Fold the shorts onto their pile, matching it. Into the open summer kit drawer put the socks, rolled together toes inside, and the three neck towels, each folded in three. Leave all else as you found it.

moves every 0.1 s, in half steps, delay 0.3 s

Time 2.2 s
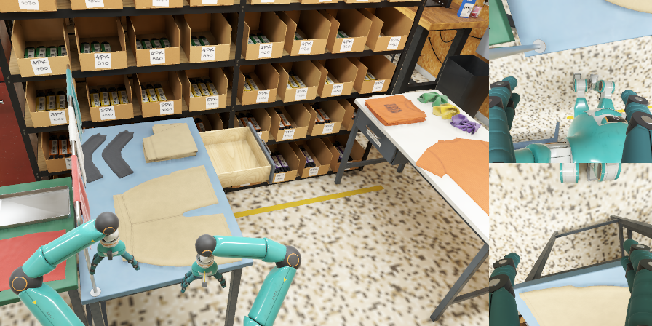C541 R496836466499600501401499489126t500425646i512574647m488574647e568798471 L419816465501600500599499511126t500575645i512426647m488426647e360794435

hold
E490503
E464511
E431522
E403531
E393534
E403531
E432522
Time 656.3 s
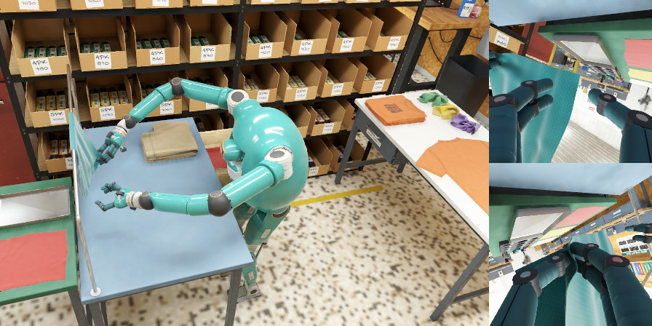C541 R367822612458536416580470447000t500495646i512507647m488505647e444777707 L385820554412532535473527408044t500531645i512470647m488470646e504778513

L467506508
L469506506
L467506506
L467506508
L469504508
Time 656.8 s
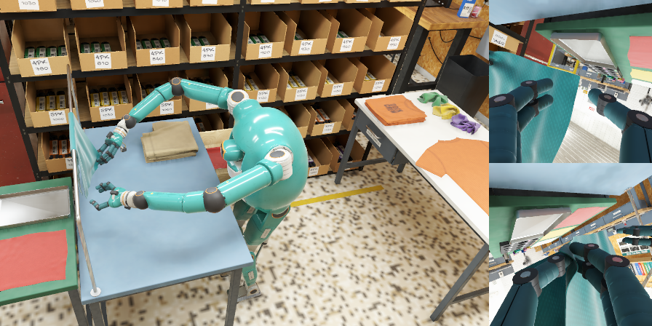C541 R367822612458536417579470447000t500495646i512507647m488505647e444776707 L378821556412532535473527408044t500531645i512470647m488470646e499779519

L481502506
L494500501
hold
hold
hold
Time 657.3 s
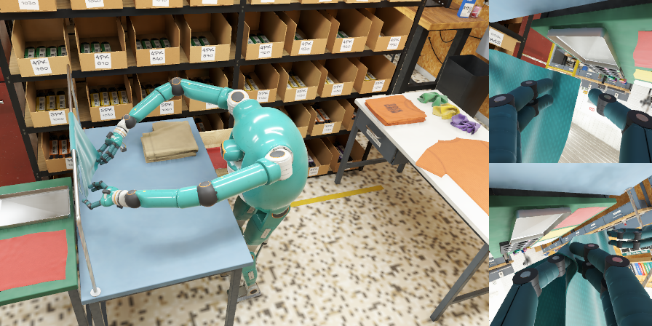C541 R367822612458536417580470447000t500495646i512507647m488505647e444776707 L370823558412532535473528408044t500531645i512470647m488470646e493782528

hold
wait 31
L497500508t500504500i500495500m500495500
L494500513
L492500517498500500500t500504500
L494500517
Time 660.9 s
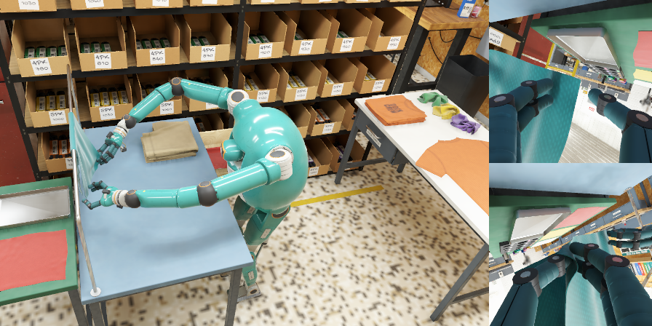C541 R367822612459536416580470447000t500495646i512507647m488505647e444776707 L370823558412532535473527408045t500532645i512470647m488470646e493782529

L494500517
L494500517
L494500517
L494500515
L495500509
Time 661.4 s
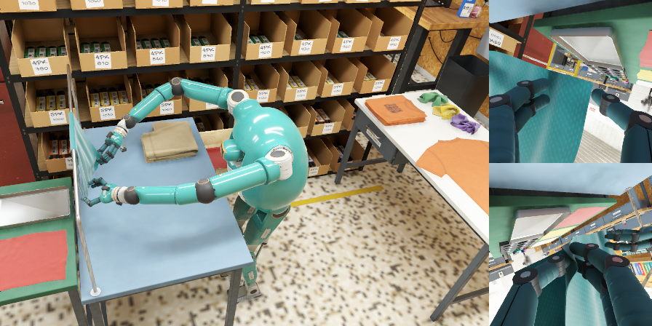C541 R367822612459536416580470447000t500495646i512507647m488505647e444776707 L368823563412533535473527407053t500535645i512466647m488466646e491782532

hold
hold
hold
hold
hold
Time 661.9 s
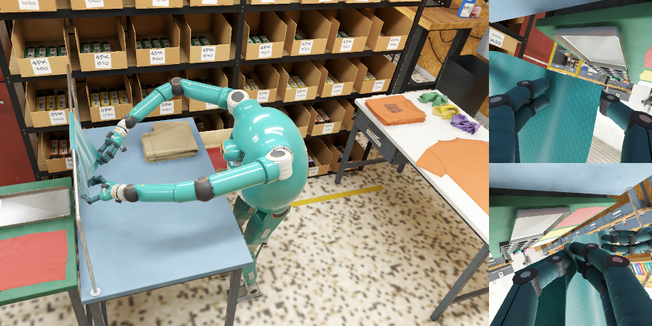C541 R367822612459536416580470447000t500495646i512507647m488505647e444776707 L367823565412533535473527407053t500535645i512466647m488466646e490782534

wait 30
L502500498t500499500i500502500m500501500
L504500498t500495500i500505500m500505500
L504500498
L504500498t500495500i500505500
L504502498t500495500i500505500m500505500
L502502498502500502500t500495500i500505500m500505500
Lt500495500i500505500
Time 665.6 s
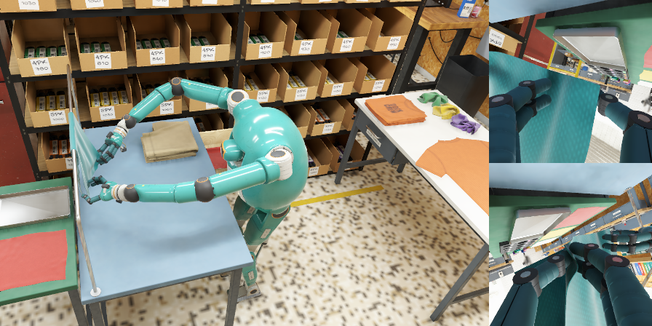C541 R367822612459536416580470447000t500495646i512507647m488505647e444776707 L368823565412533535473527407045t500532645i512469647m488469646e490781533

L500500498500500500500t500495500i500505500m500505500
Lt500495500i500505500m500505500
Lt500495500i500505500
Lt500496500i500505500m500504500
Lt500496500i500505500m500504500
